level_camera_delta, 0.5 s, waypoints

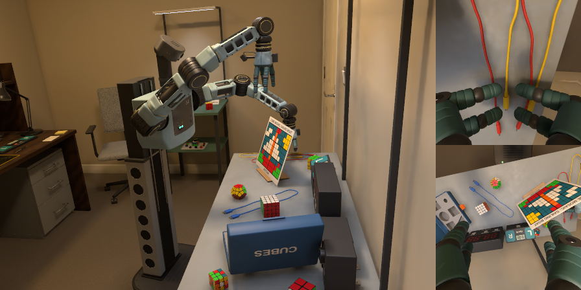R 161 250 1390, 0 100 0, 36 0 93, 112, tips 19 -66 131, 19 66 131, -19 66 131, -19 -66 131. L 332 670 1759, 6 100 -1, 14 0 99, 15, tips 19 16 107, 19 -15 107, -19 -15 107, -19 15 107. Base. Camera 701, -2 32 95, 100 8 0

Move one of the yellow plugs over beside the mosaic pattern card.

R500500500 L504543499500502499501t500500501i500499502m500499502r500501502 B500500500
